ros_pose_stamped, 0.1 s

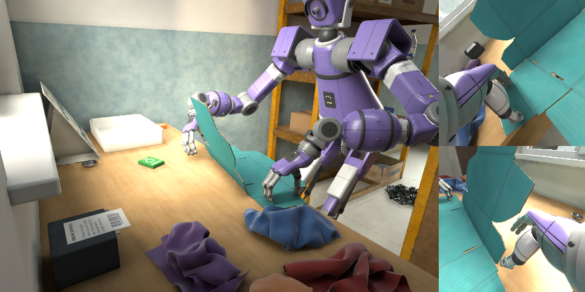R 549 -180 781, -13 42 -90, 90 42 7, 71, tips 15 4 124, 21 90 125, 4 90 125, -13 91 122. L 490 219 757, 1 0 -100, -94 35 -1, 72, tips 15 -3 124, 21 -90 125, 4 -91 125, -13 -90 121. Base. Camera 1041 740 1155, -50 -80 -33, -85 53 2
right_pose: {position: {x: 0.5486, y: -0.1797, z: 0.7813}, orientation: {x: -0.515, y: -0.826, z: -0.149, w: 0.173}}
right_gripper: {position: 0.0707}
right_thumb: {thumb_x: 0.0150, thumb_y: 0.0040, thumb_z: 0.1240}
right_index: {index_x: 0.0214, index_y: 0.0896, index_z: 0.1250}
right_middle: {middle_x: 0.0038, middle_y: 0.0899, middle_z: 0.1251}
right_ring: {ring_x: -0.0125, ring_y: 0.0907, ring_z: 0.1219}
left_pose: {position: {x: 0.4898, y: 0.2185, z: 0.7572}, orientation: {x: -0.570, y: 0.822, z: -0.002, w: 0.004}}
left_gripper: {position: 0.0718}
left_thumb: {thumb_x: 0.0145, thumb_y: -0.0034, thumb_z: 0.1242}
left_index: {index_x: 0.0210, index_y: -0.0897, index_z: 0.1251}
left_middle: {middle_x: 0.0040, middle_y: -0.0905, middle_z: 0.1254}
left_ring: {ring_x: -0.0127, ring_y: -0.0903, ring_z: 0.1215}
base: {forward: 0.0000, left: 0.0000, turn_left: 0.000}

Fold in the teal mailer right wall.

right_pose: {position: {x: 0.5468, y: -0.1882, z: 0.7826}, orientation: {x: -0.575, y: -0.794, z: -0.135, w: 0.142}}
right_gripper: {position: 0.0677}
right_thumb: {thumb_x: 0.0151, thumb_y: 0.0051, thumb_z: 0.1240}
right_index: {index_x: 0.0214, index_y: 0.0876, index_z: 0.1250}
right_middle: {middle_x: 0.0038, middle_y: 0.0885, middle_z: 0.1250}
right_ring: {ring_x: -0.0125, ring_y: 0.0904, ring_z: 0.1219}
left_pose: {position: {x: 0.4861, y: 0.2195, z: 0.7477}, orientation: {x: -0.571, y: 0.821, z: 0.012, w: -0.008}}
left_gripper: {position: 0.0726}
left_thumb: {thumb_x: 0.0144, thumb_y: -0.0033, thumb_z: 0.1242}
left_index: {index_x: 0.0213, index_y: -0.0901, index_z: 0.1251}
left_middle: {middle_x: 0.0040, middle_y: -0.0918, middle_z: 0.1273}
left_ring: {ring_x: -0.0127, ring_y: -0.0905, ring_z: 0.1215}
base: {forward: 0.0001, left: 0.0001, turn_left: 0.000}
